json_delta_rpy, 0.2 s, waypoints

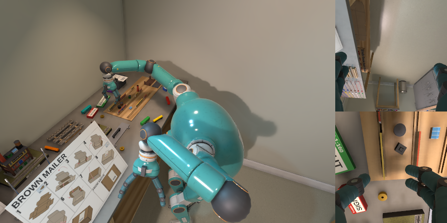R 529 -357 88, -5 3 -100, -91 42 6, 53, tips 0 -41 146, 12 29 147, -12 30 147. L 299 381 207, 12 46 -88, -96 27 1, 126, tips 0 75 145, 12 -74 147, -12 -74 147. Base. Camera 273 717 866, -9 -77 -63, -100 6 6

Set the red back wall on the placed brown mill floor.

{"right": {"position": {"x": -16.4, "y": -46.8, "z": -7.0}, "rotation": {"roll": 0.1, "pitch": 1.0, "yaw": -0.4}, "grip": 0.25, "thumb": {"thumb_x": 0.0, "thumb_y": 11.5, "thumb_z": 0.0}, "index": {"index_x": 0.0, "index_y": -12.6, "index_z": 0.0}, "middle": {"middle_x": 0.0, "middle_y": -13.0, "middle_z": 0.0}}, "left": {"position": {"x": 0.0, "y": 0.2, "z": 0.0}}, "base": {"forward": -0.1, "left": -0.1, "turn_left": 0.0}}
